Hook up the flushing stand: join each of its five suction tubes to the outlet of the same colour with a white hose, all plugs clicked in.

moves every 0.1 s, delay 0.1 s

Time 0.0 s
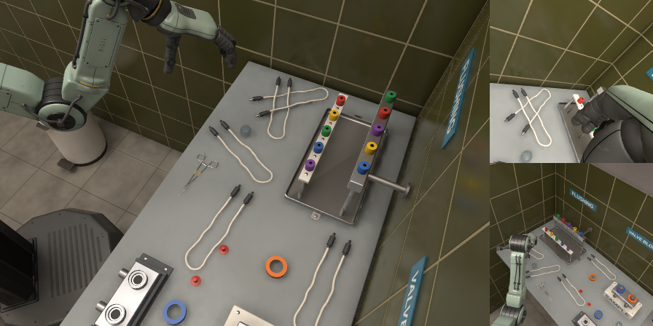C556 R478644419500600500595500532115t519487648i527625649m505626650r484626645e402657397

hold
B503500498
B511500493
B522500486
B533499480
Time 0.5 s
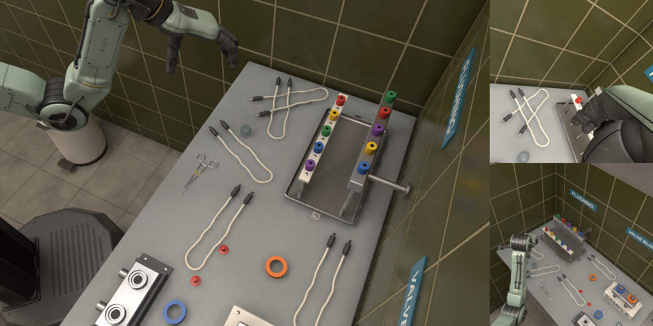C556 R483644417501600500595499530115t519487648i527625649m505626650r484626645e407657397

R505503500 B542499474
B549499471
B554498468
B556498465
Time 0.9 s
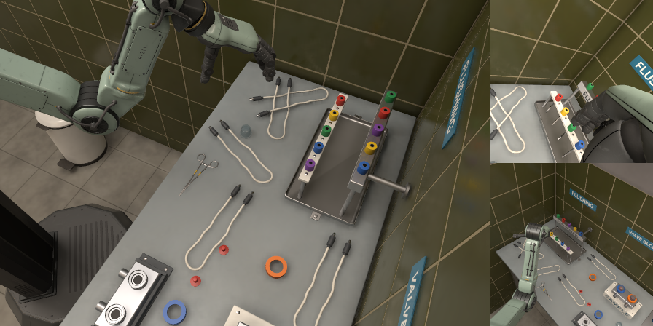C556 R506644407500600500598500521115t519487648i527625649m505626650r484626645e428657393

R500500499 B557498466
B555498468
B551499470
B545499474
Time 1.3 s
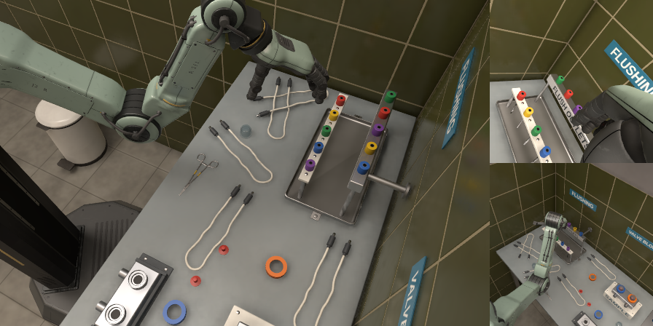C556 R532645392500600500599500511115t519487648i527625649m505626650r484626645e452657387

B536499477
B526499483
R497498501 B516500491
hold
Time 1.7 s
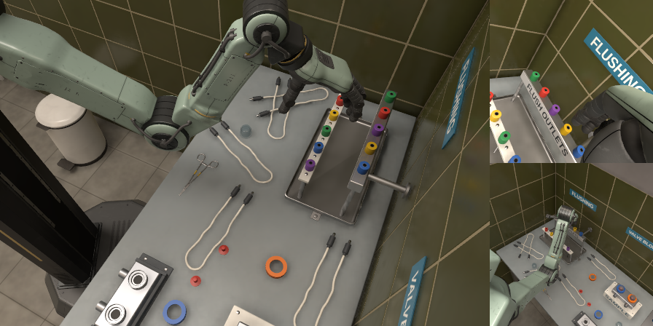C556 R544645384500600500600500506115t519487648i527625649m505626650r484626645e464657383

hold
hold
hold
hold
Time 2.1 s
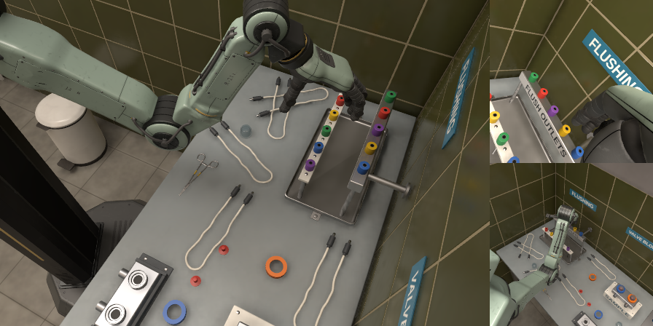C556 R543644384500600500600500506115t519487648i527625649m505626650r484626645e464657383

hold
R500500500
hold
hold
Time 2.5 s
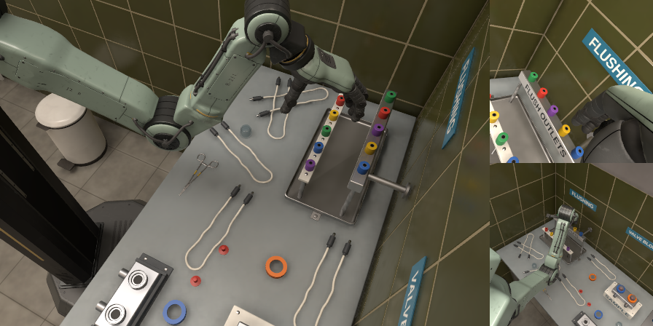C556 R544644384500600500600500506115t519487648i527625649m505626650r484626645e464657383

hold
hold
Ri498500500m500489500r500496501
Ri496500500m500459491r499473498
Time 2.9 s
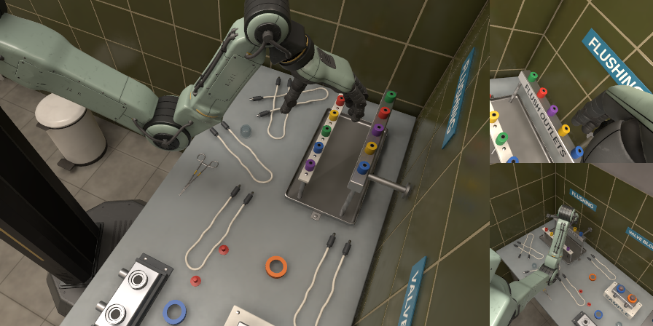C556 R544644384500600500600500506115t519487648i527625649m505623650r484625646e464657383

Ri494500499m501435465r501433476
Ri494500499m503444447r503431446
Rm501472457r503458440
Rr502489461
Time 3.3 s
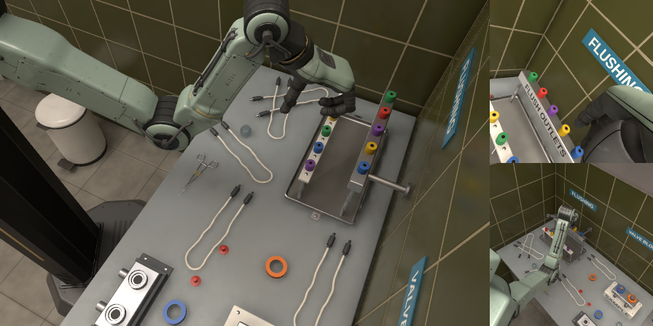C556 R544644384500600500600500506083t519487647i520625648m507554600r486549595e464657383

Rm501498492r500501487
Rm500499494r500500496
hold
hold
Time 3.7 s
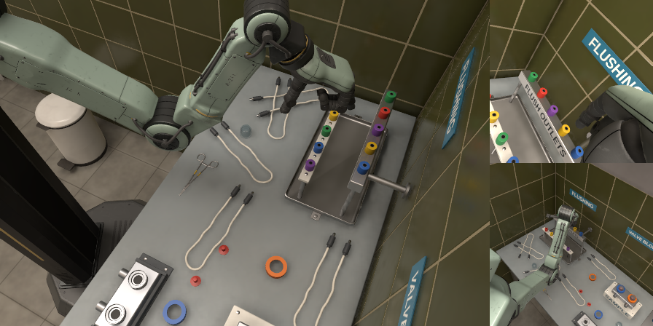C556 R544644384500600500600500506082t520487647i519625648m508552590r486548580e464657383

hold
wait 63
R500504507501499500500t500501500i500494502
R500509516t500504501i500489502
R501518525501498500500t500507501i500487501
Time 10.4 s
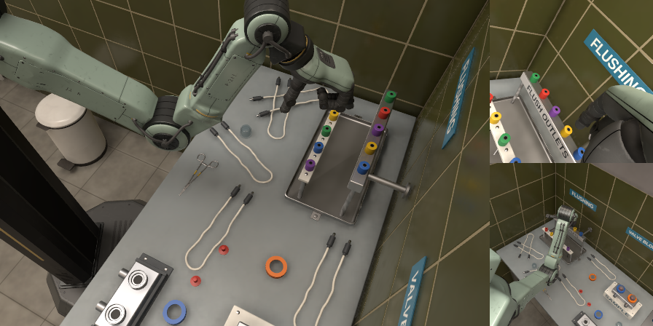C556 R544646387500600501600500507078t520489648i519619650m507552590r486548580e464658385

R501527531502497501500t500509501i500488500
R501534536502497501500t500511500i500490500
R501536539502497500500t500511500i500490498
R501536541503497500500t500511500i500490492
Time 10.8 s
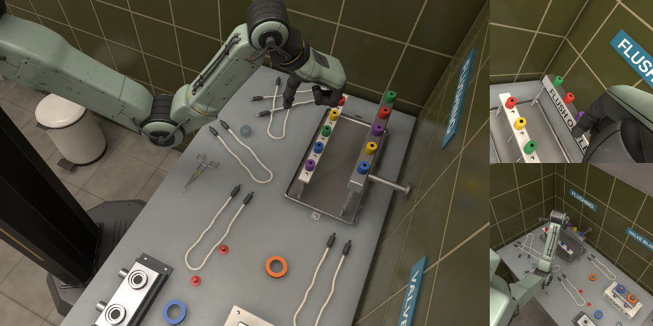C556 R544660403499600503599501511057t520502649i519603650m507552590r486548580e457666392

R501536542503497500500t500509499i501490486
R501536542502497500500t500510494i502491483
R501536542502497500500t501511486i503491489
R501536542503497500500t502511481i502491495
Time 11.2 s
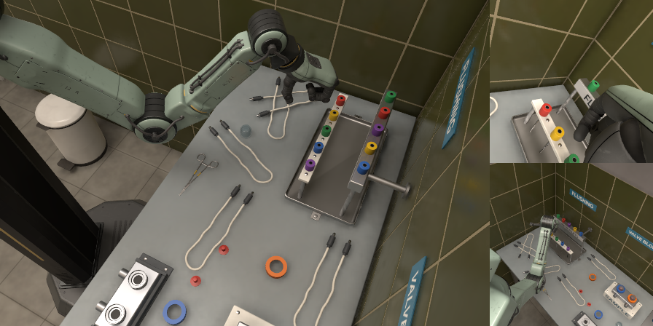C556 R545676421498600507599501516035t521516642i522589631m507552590r486548580e450672400

R501534542503497500500t502509486i501497499
R501534542503496500500t501508494i500496500
R501534542503497499500t500509499i500497500
R501535542503497499500t499504501i501493498m500500498r500500498
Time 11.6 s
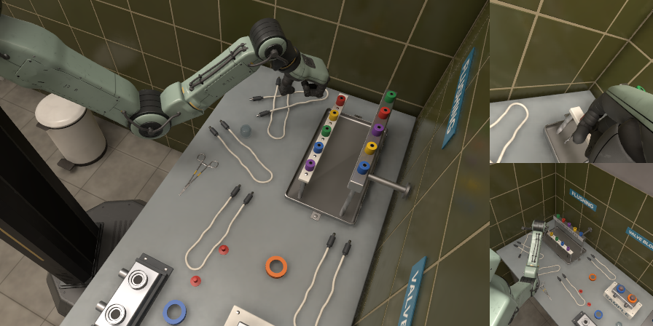C556 R545691440497599510598501521021t522528629i523583631m508552590r486548580e445675406

R501534542502497500500t500495499i500499500m500501500r500500499
R501534541502497500500t500497499i500500501
R501535541503497500500t501502499i500501501m500500501r500500501
R500533538503497500500t500504500
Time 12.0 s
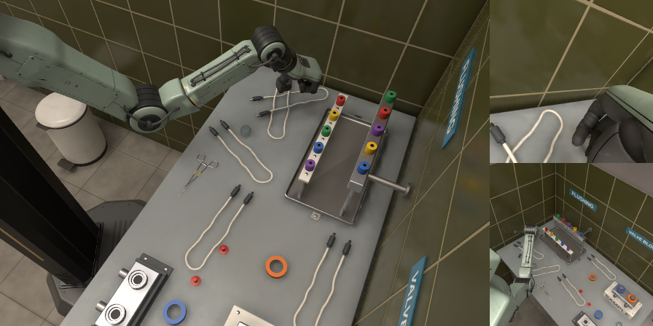C556 R546707459495599513597502526021t522527629i523581631m508553590r486548579e443675412

R501528533503498499500t500504500
R501522525502499499500t501510497i502490496m500500498r500500498
R500516517t500501500i499500500m501500500r501500500
R500508507t500499501i499502501m500500501
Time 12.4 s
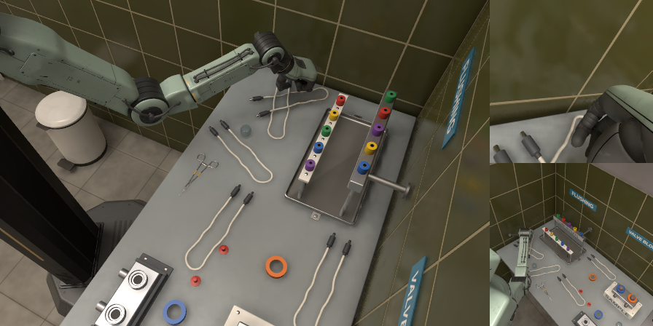C556 R546717471495599515596501528010t523535627i524576629m508552588r487548579e443674416

R500502502i499505502m500500501r500500501
hold
hold
R499502507
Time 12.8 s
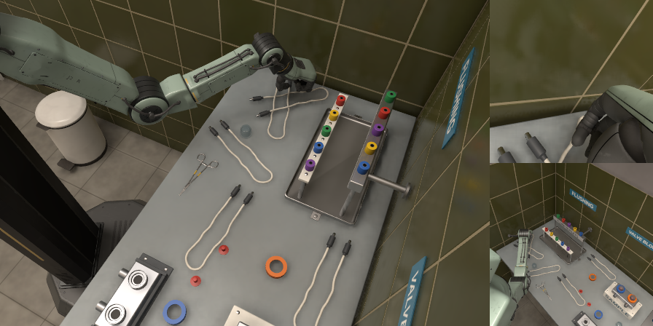C556 R546718471495599515596500528016t522531629i523581631m508552590r487548580e442674416

R497506514501499500500
R497512516
R497517514501500500500
R498516510
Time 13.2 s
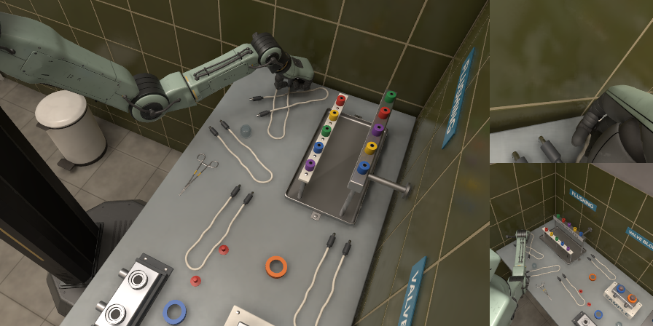C556 R545723477495598516596500529016t522531629i523581631m508552590r487548580e442674418

R499514505501499499500
R500508504501494499500
R500503505500490500500
R501500506500492500500
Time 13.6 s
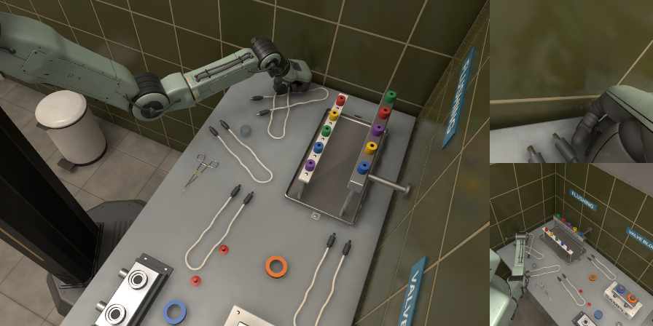C556 R544726480494598517593500536016t522531629i523581631m508552590r487548580e444673419

R501500505
R502501503t500501499
R503501501t500502500i500498500
Rt500505500i500495500
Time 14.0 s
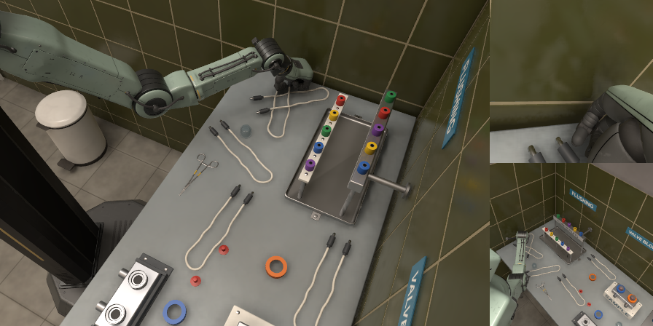C556 R545727481493598516592500539016t522532629i523580631m508552590r487548580e445671419

R502500499
R500501498t500504500i501495500
Ri501495500
R498501499t500502500i501495500
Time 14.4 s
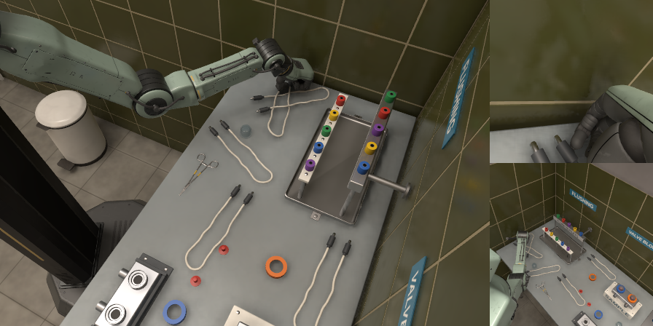C556 R545727481493598516592500539008t523536629i524574631m508552589r487548580e445671419

R498501499t499502500i500495500
Rt499503500i500495500
R499501500500501500500t500504500i500499500
R499499500500503500500t501510495i502489494m500500498r500500498
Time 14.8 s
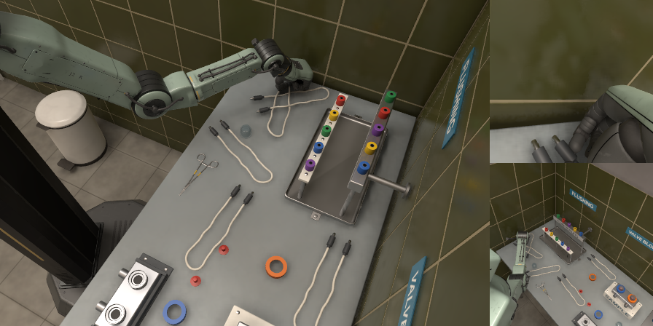C556 R545726481493598517592500538004t522538629i524570631m508552589r487548580e444672419

R500497500500507500500t503522488i505479487m500500496r500500496
R500496500500514500500t504530481i507472479
R499496500500521500500i506473481m500500496r500500496
R499496500500524499500i506473480m500500496r500500497
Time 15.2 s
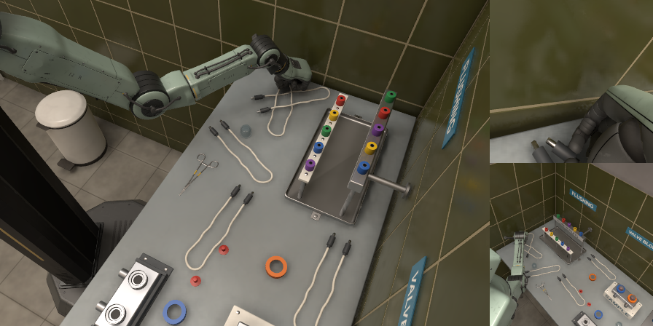C556 R545725480496598518598500519000t522541628i525568630m508552585r487548575e441674421

R499498500499524499500m500500496r500500497
R499499500499520500500t505528482m500500496r500501497
R500500500500516500500
R500500501500509500500i506472479m500500496r500501497
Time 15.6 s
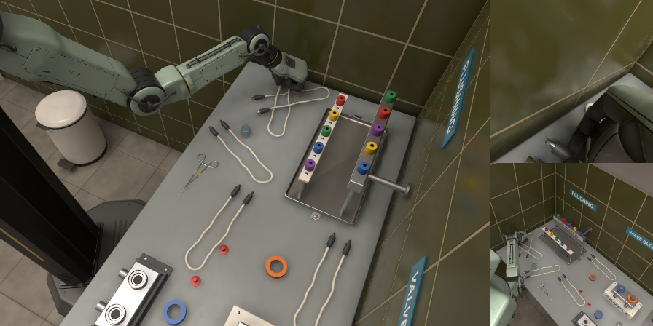C556 R545725480503598518599500488000t522542628i525568631m508552580r487549571e439674424

hold
R500499500t504525485i505475482m500501497r500501497
Rt504521488i505478485m500501497r500501497
Rt503517490i504481488m500501497r500501497
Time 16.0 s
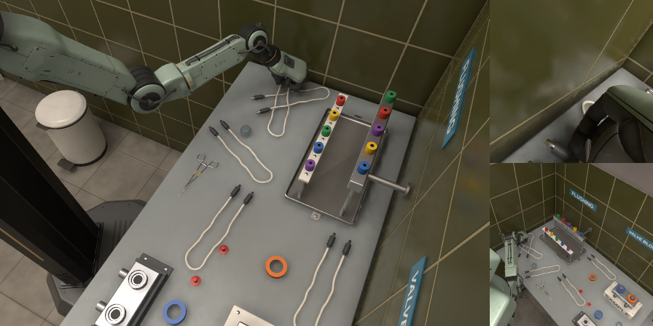C556 R544725480503598518599500486000t521542628i525568631m508553576r487550568e439673425

Rt503513493i503485491r500501498
Rm500501499r500502499
hold
Rt502510495i502489494m500500501
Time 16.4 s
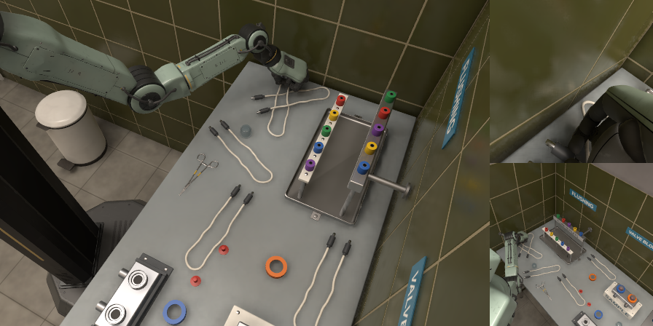C556 R544725480503598518599500486001t522541628i524567631m508554574r486552566e439673425

Rt501504498i501496498r500499500
Rt500499500i500501500m500499500
hold
Rt500499500i500501500
Rt500498500i499504500m500499504r500499503
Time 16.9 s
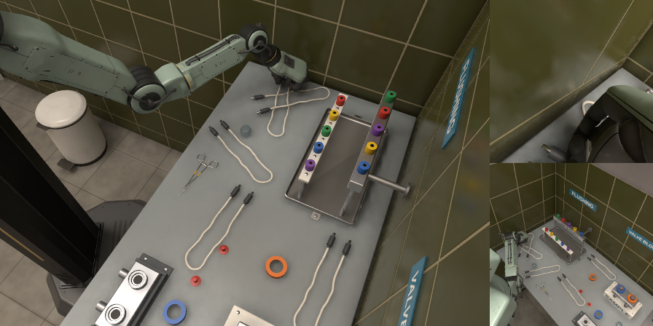C556 R544725480503598518599500486002t522540628i524568631m508553574r487551566e439673425

Rt500495500i499507499m500498508r500498506
Rt501492500i499510499m500499510r500499508
Rt501491502i499509500m500501509r500500508
Rt500495500i499506500m500501507r500499507
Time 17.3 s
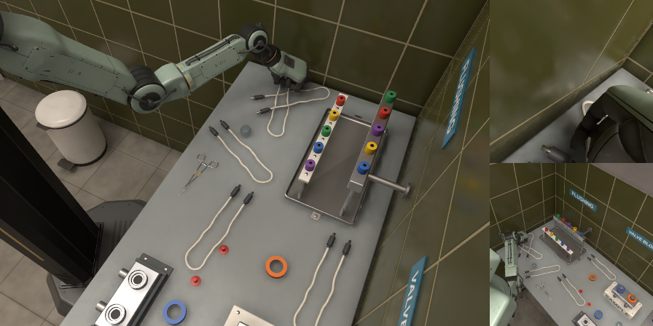C556 R544725480503598518599500486014t522532629i523579630m508552585r487550574e439673425

Rr500499505
Rm500500502
R500499500m500500501
R498494497
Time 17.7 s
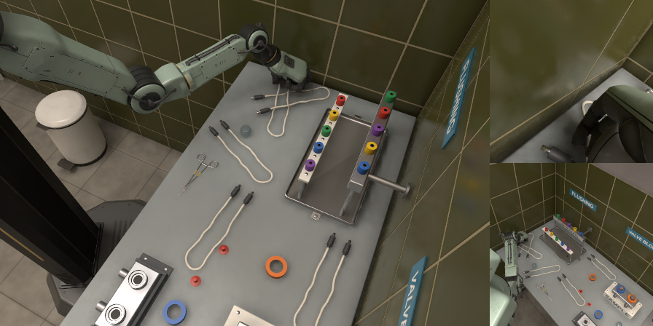C556 R544724480503598518599500486017t522530628i523581630m508552589r487549579e439673425

R497488493
R495481489t500501500
R494477487
R495479489
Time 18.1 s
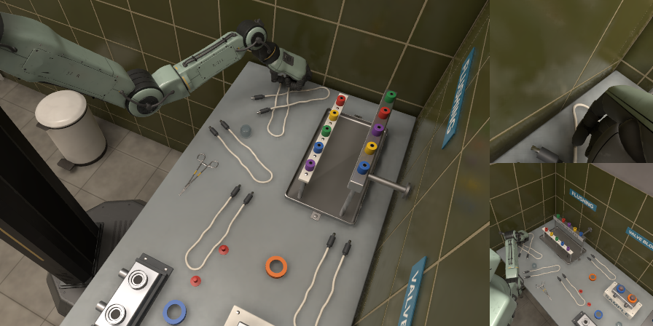C556 R542717476503598518599499486016t522531628i523581630m508552589r487549579e437676423

R497485492
R498492496
hold
R500500500
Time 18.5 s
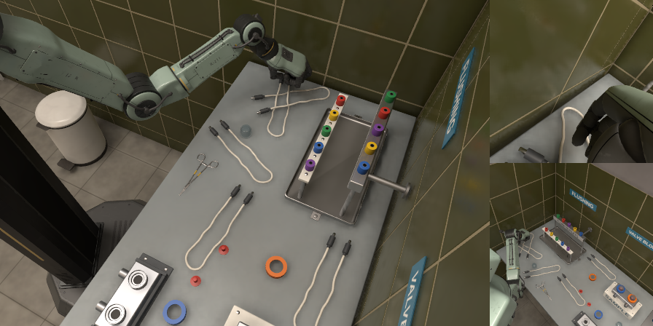C556 R541713474503598518599500486016t522531628i523581630m508552589r487549579e436676422

hold
R499500501t501498501i500502500
R495499506502501503500t500494501i499505500
R490498512504503507500t500491501i499508500
R484498518505504511500t498490506i498510506
R480499522506505513500t497490511i497510511
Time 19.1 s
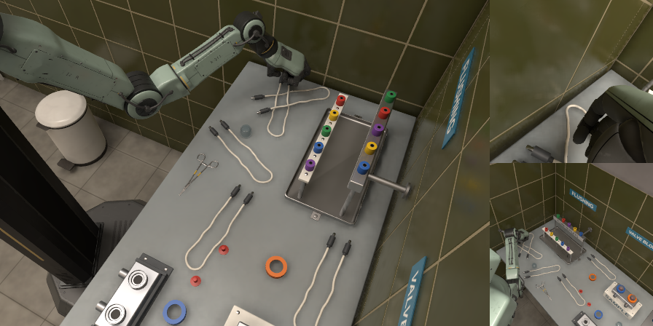C556 R538712478497598522598507483027t522524630i522588631m508552589r487549579e438675424

R483499520506505512500t497490515i498511515
R487499515505503509500t499493512i499504510
R493498509503501505500i500503506
hold
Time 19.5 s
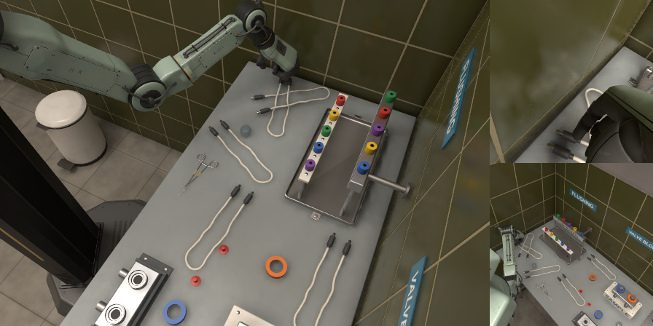C556 R531712486483594530595524479044t519512646i519599647m508552589r487549579e440672427

hold
Rt500499500
R500501500
R501503507
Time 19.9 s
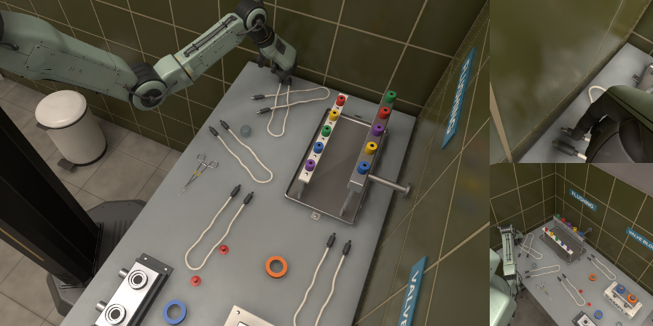C556 R530711487483594530595524479045t519512647i519601649m508552589r487549579e440672427

R503505514500501500500
R504509518
R504514518500501500500
R502517512500501499500
